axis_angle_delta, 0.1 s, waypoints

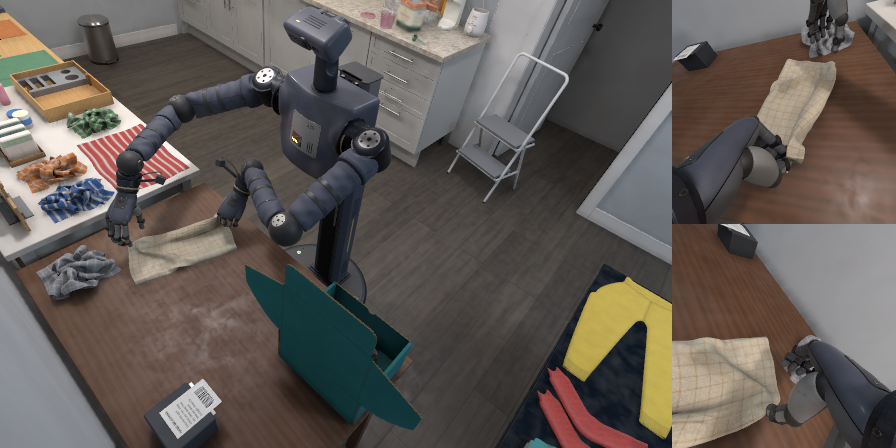R 630 -203 83, -3 5 -100, 84 54 0, 61, tips 15 9 124, 21 85 126, 4 84 125, -13 85 122, -27 87 109. L 366 -125 40, 3 -36 -93, -89 -43 13, 0, tips 15 -43 121, 21 -48 125, 5 -41 122, -12 -47 122, -28 -49 109. Base. Camera 868 768 1057, -55 -44 -71, -70 71 11

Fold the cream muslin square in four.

right position: -0.1 -0.1 -0.1; rotation: 0.01 0.02 -1.00 4.5; gripper: 6.2; thumb: 0.0 0.0 0.0; index: 0.0 0.1 0.0; middle: 0.0 0.1 0.0; ring: -0.1 -0.1 0.0; little: -0.1 0.0 0.0
left position: 0.0 0.0 0.0; rotation: -0.98 0.19 0.07 0.4; thumb: 0.6 -2.9 -1.8; index: -0.4 2.4 -1.3; middle: 0.0 0.5 -0.3; ring: 0.0 -0.1 0.0; little: 0.1 0.0 0.0
